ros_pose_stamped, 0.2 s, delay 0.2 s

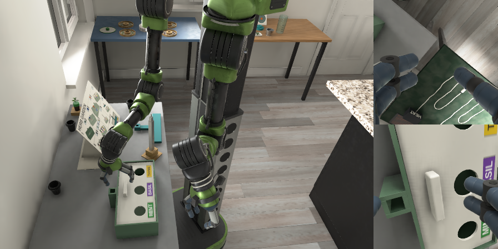R 376 39 928, -32 11 -94, -84 42 33, 90, tips 0 -69 142, 12 39 147, -12 38 147. L 282 465 1155, -1 -1 -100, -18 98 0, 38, tips 0 29 145, 12 -27 146, -12 -27 146. Base. Camera 612 829 1916, -44 -63 -64, -85 53 6
right_pose: {position: {x: 0.3758, y: 0.0386, z: 0.9278}, orientation: {x: 0.520, y: -0.837, z: -0.130, w: 0.108}}
right_gripper: {position: 0.0902}
right_thumb: {thumb_x: 0.0000, thumb_y: -0.0689, thumb_z: 0.1423}
right_index: {index_x: 0.0115, index_y: 0.0386, index_z: 0.1468}
right_middle: {middle_x: -0.0115, middle_y: 0.0382, middle_z: 0.1468}
left_pose: {position: {x: 0.2820, y: 0.4654, z: 1.1546}, orientation: {x: 0.088, y: -0.996, z: 0.003, w: 0.003}}
left_gripper: {position: 0.0385}
left_thumb: {thumb_x: 0.0000, thumb_y: 0.0286, thumb_z: 0.1449}
left_index: {index_x: 0.0115, index_y: -0.0268, index_z: 0.1461}
left_middle: {middle_x: -0.0115, middle_y: -0.0270, middle_z: 0.1462}
base: {forward: 0.0000, left: 0.0000, turn_left: 0.000}

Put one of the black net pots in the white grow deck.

right_pose: {position: {x: 0.3614, y: -0.0929, z: 0.9437}, orientation: {x: 0.398, y: -0.898, z: -0.096, w: 0.159}}
right_gripper: {position: 0.0625}
right_thumb: {thumb_x: 0.0000, thumb_y: -0.0413, thumb_z: 0.1457}
right_index: {index_x: 0.0115, index_y: 0.0389, index_z: 0.1468}
right_middle: {middle_x: -0.0115, middle_y: 0.0386, middle_z: 0.1469}
left_pose: {position: {x: 0.2809, y: 0.4653, z: 1.1548}, orientation: {x: 0.088, y: -0.996, z: 0.003, w: 0.003}}
left_gripper: {position: 0.0384}
left_thumb: {thumb_x: 0.0000, thumb_y: 0.0288, thumb_z: 0.1449}
left_index: {index_x: 0.0115, index_y: -0.0265, index_z: 0.1460}
left_middle: {middle_x: -0.0115, middle_y: -0.0271, middle_z: 0.1462}
base: {forward: -0.0001, left: -0.0001, turn_left: 0.001}
